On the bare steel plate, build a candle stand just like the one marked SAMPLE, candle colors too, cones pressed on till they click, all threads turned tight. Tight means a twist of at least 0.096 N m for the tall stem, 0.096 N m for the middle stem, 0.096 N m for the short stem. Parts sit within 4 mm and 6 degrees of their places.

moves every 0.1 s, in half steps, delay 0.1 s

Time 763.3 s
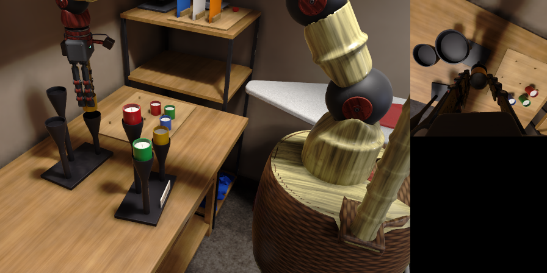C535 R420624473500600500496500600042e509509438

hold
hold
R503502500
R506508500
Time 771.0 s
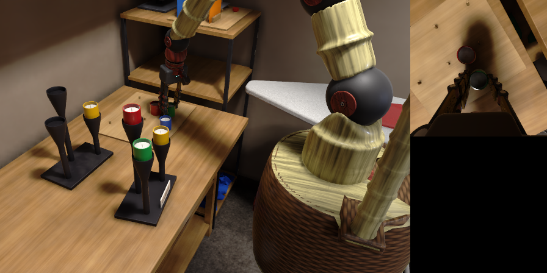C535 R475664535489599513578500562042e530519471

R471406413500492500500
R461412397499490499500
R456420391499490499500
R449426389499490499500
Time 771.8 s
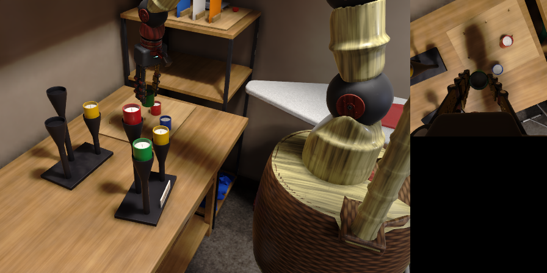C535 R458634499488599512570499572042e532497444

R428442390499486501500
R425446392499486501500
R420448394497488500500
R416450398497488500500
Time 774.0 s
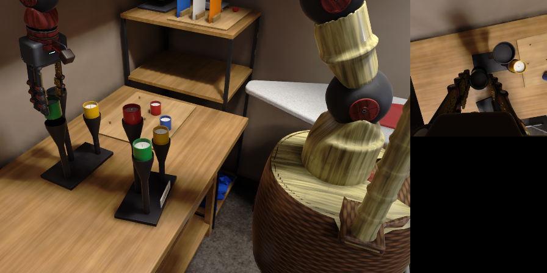C535 R407612442486599509552500585042e513501419

hold
hold
R501504501
R500510503
R500516503
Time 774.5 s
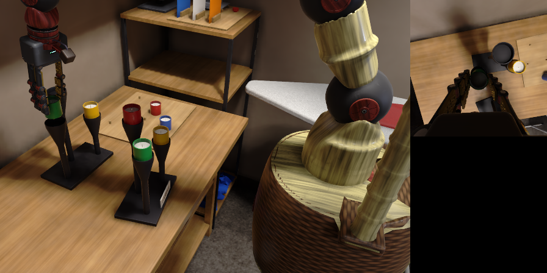C535 R407612442486599509552500585042e512501419

R501516504
R504516502
R504516502
R503514500
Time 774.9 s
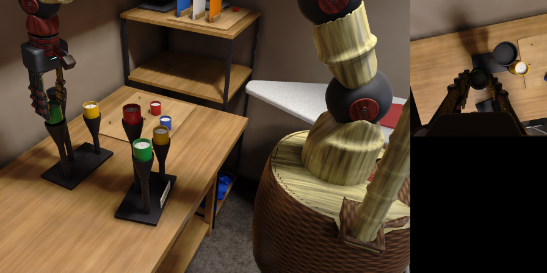C535 R406617442486599509552500585042e511503419

R503514500
R503508500
R504506502
hold
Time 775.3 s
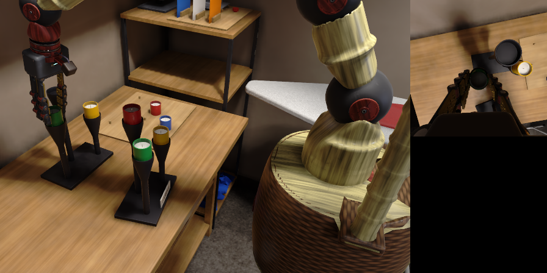C535 R406620442486599509552500585042e510504420

hold
hold
hold
R503498500500500500520
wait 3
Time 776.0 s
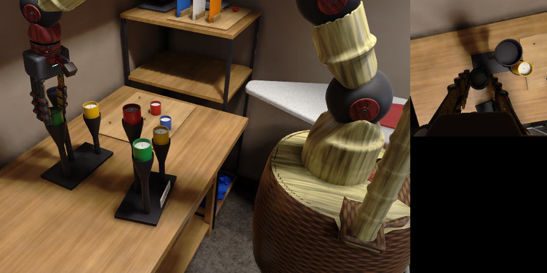C535 R406620442486599509552500585042e510504420

hold
hold
hold
hold
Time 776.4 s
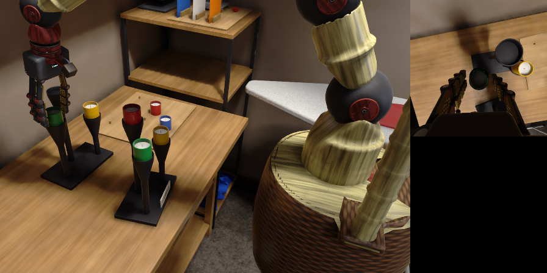C535 R406620442486599509552500585062e510504420

hold
R503496503
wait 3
R506484500
R508468500
R515444502
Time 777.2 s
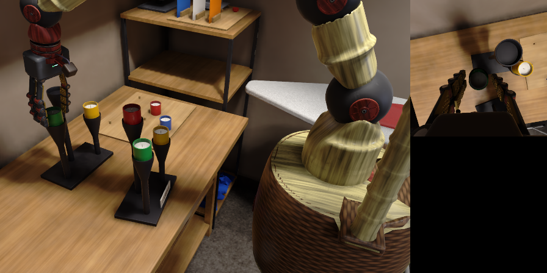C535 R407620442486599509552500585062e510504420

R525430509501502501500
R542434537501508504500
R560452567503516506500
R573480596505524509500
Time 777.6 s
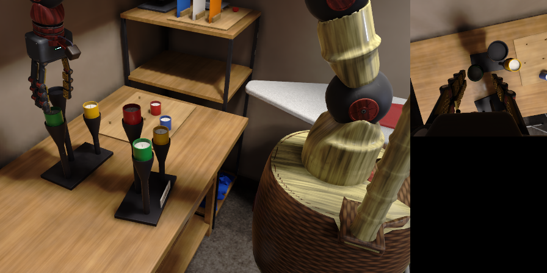C535 R411608445484598510554500584062e517497419

R578502610508528509500
R579522618508528509500
R578532616510528507500
R576540617510530507500
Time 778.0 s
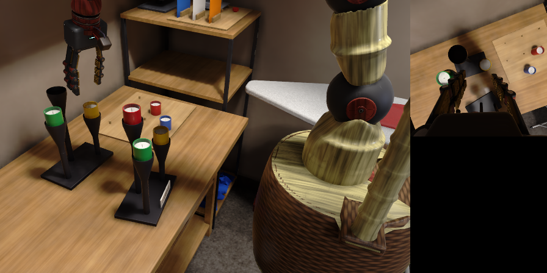C535 R426608465480597517568501574062e528491425

R574544615511530506500
R571550617511530506500
R568554614511528506500
R566560616511528506500
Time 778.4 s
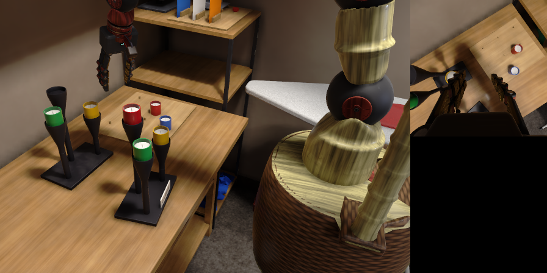C535 R440617488480594527581500559062e533492432

R564564613511528506500
R558570613511526503500
R554576608511524503500
R546582605511522503500
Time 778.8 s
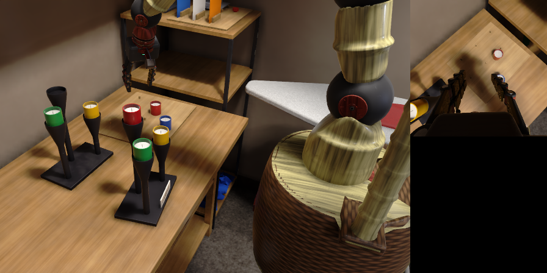C535 R453630510483592536591500542062e532498441

R539586598510522502500
R527584584507518502500
R514576568507512502500
R505560547504506502500
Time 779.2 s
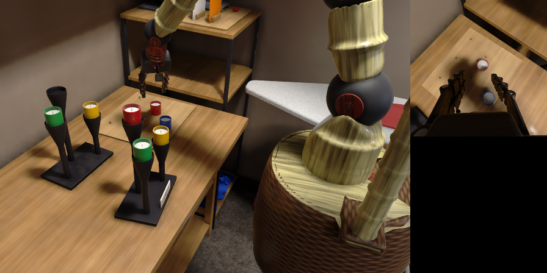C535 R461647530488590543596500529062e528511453

R500544530504504502500
R499526517
R501516507
R499504501
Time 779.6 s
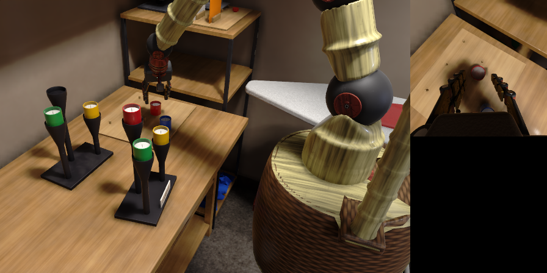C535 R462658537489589544597500525062e526520459

R499500499
hold
hold
hold
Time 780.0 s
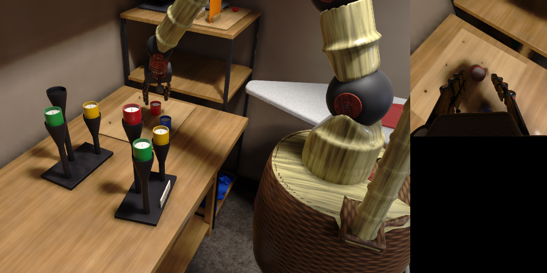C535 R462659538488589545597500525062e525521459

hold
hold
R500496494
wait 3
R501512504
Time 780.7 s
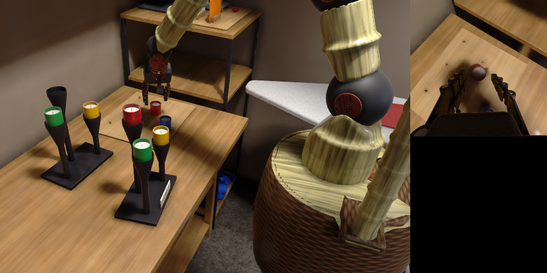C535 R462659538488589545597500525062e525521459

R498526510
R498538515
R494534520500500500471
R497530514
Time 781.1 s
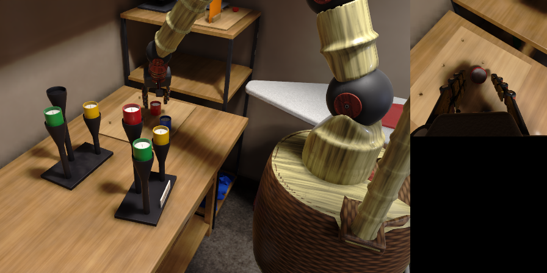C535 R461665540489589545597500525062e524525461

R497520511
R500508503
hold
hold
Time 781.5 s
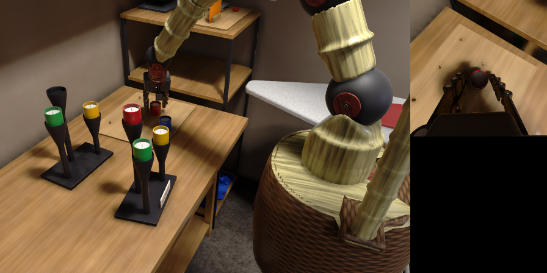C535 R461669542489589545597500525049e522530464

hold
hold
hold
hold
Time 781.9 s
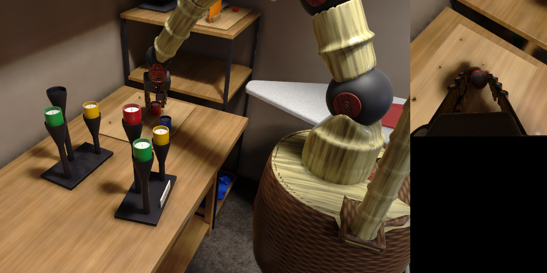C535 R460669542489589545597500525042e522530464

R500484497
R499468493501498501500
R487442480501494501500
R477424461500488500500
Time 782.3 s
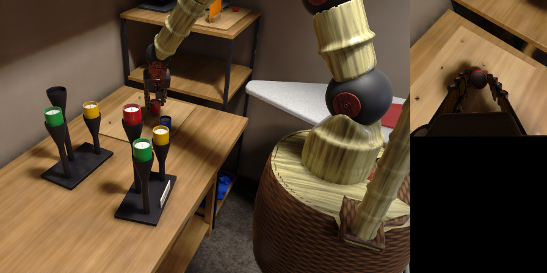C535 R460666542488588545597500526042e523528463

R461406441500480500500
R450398426499474499500
R442396414499470499500
R440398411499468499500
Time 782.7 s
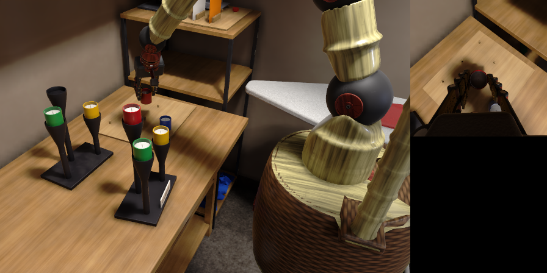C535 R452648530482588543592500540042e525515455

R438402407500466500500
R437402406499466501500
R437404406499466501500
R436406404497466500500
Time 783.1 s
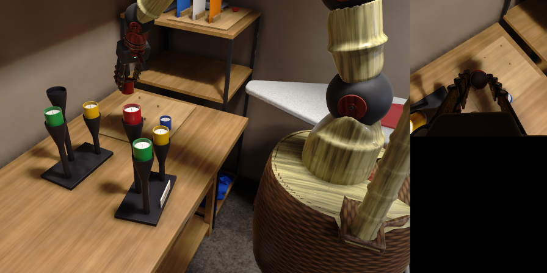C535 R439629513472588538581500559042e527502444

R434410403499464499500
R433412401499464501500
R433414401499464501500
R432414400499464501500
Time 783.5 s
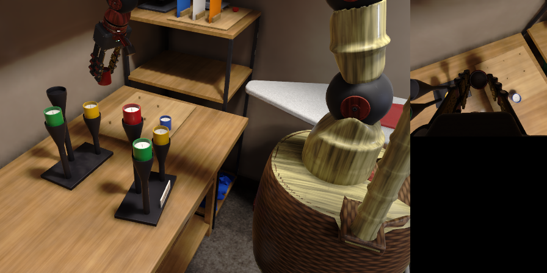C535 R425612494464588530564500577042e530494435

R430420398497462500500
R430428395497462500500
R434446403499464501500
R442466414499468501500
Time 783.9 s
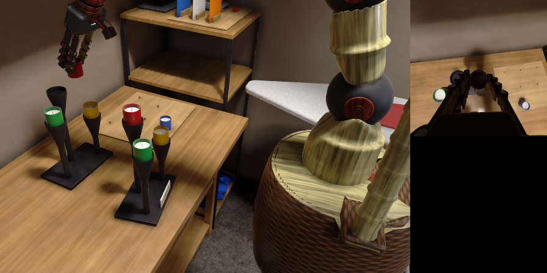C535 R411598474459589520543500590042e530490428

R460494439499478501500
R476514462499486501500
R491522484499492501500
R499516496
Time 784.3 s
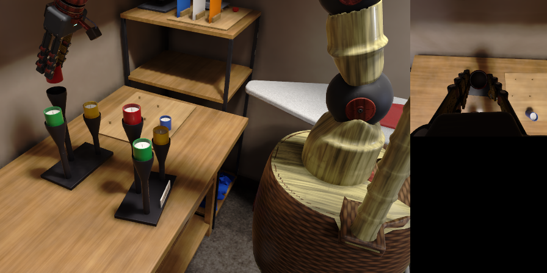C535 R403598463456589514530500595042e526491425

hold
hold
hold
hold
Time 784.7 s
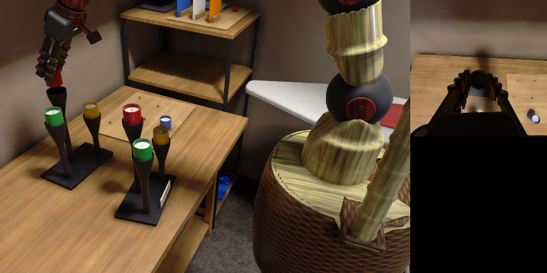C535 R403599462456589513530500596042e525492425

hold
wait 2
R504496504
R505496506
hold
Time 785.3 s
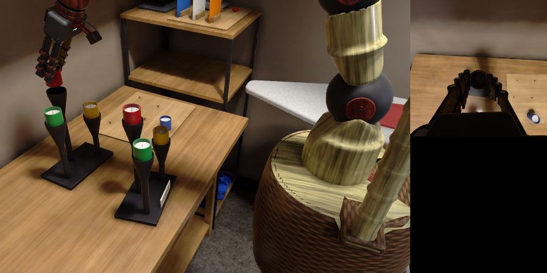C535 R403599463456589513530500596042e525492425

hold
hold
R501502501
R501510501
R501516501
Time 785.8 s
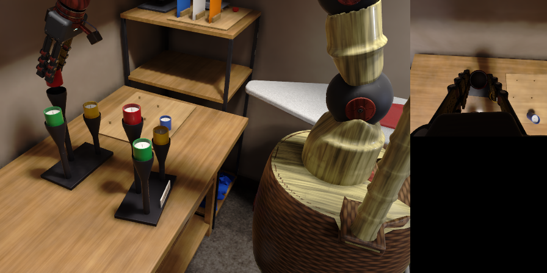C535 R403600463456589513530500596042e525492425

R504516502
R504516502
R504516502
R503516500
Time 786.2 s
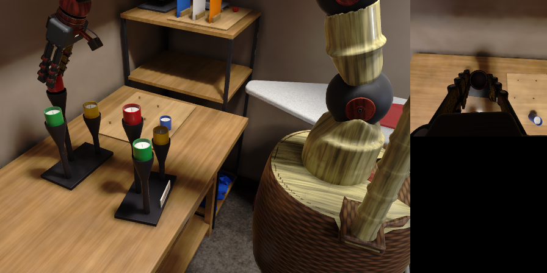C535 R403604463456589513530500596042e524493426

R503514500
R503510500
R504504502
hold
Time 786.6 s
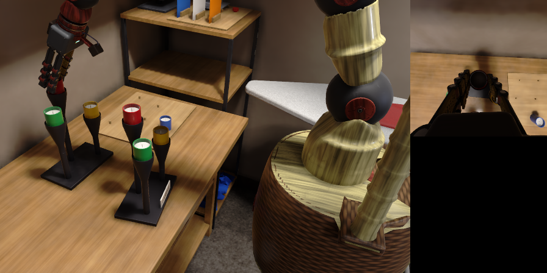C535 R403607463456589513530500596042e522495426

R504498502
hold
hold
R501498501500500500520
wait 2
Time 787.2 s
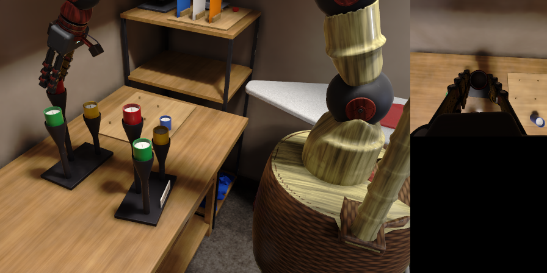C535 R403608463456589514529500596042e522495426

hold
hold
hold
hold
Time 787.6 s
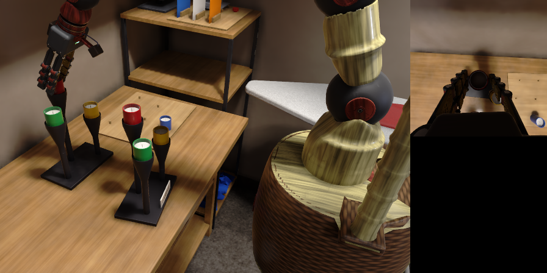C535 R403608463456589513529500596057e522495426

hold
hold
hold
R508488500
R514476498
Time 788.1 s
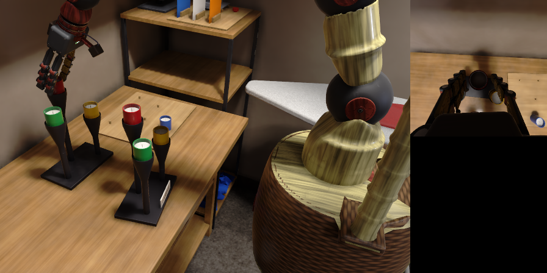C535 R403608463456589513529500596062e522495426

R526454495
R539440492
R560434485
R577446480
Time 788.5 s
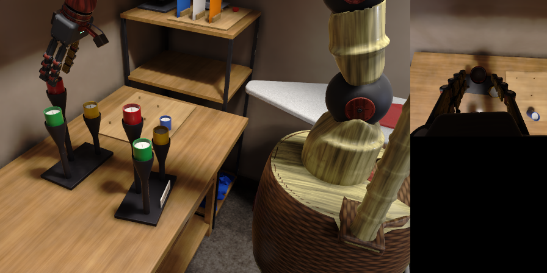C535 R408599461455588514529500596062e528490424

R583464478
R577480480
R561494484
R547498489
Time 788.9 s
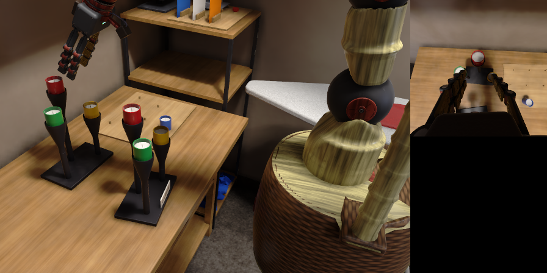C535 R424592457455588514529500596062e542482420

R531498493
R521496497
hold
hold
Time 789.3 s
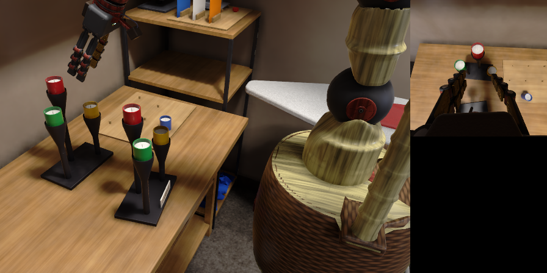C535 R429593455455588514529500596062e548480418

hold
hold
hold
hold
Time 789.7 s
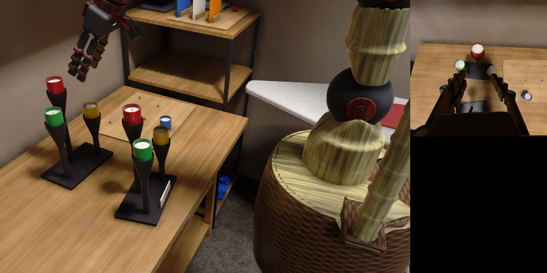C535 R429593455456589513529500596062e548480418

hold
hold
hold
hold
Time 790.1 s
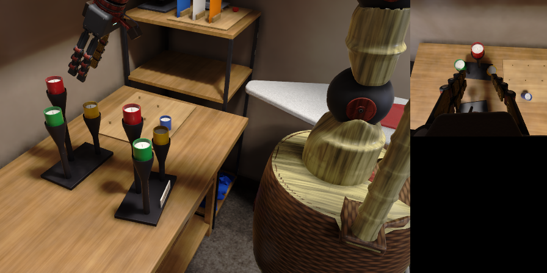C535 R429593455456589514529500596062e548480418

hold
hold
hold
hold
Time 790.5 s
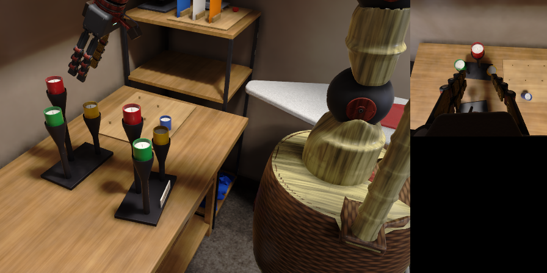C535 R429593455456589514529500596062e548480418

done
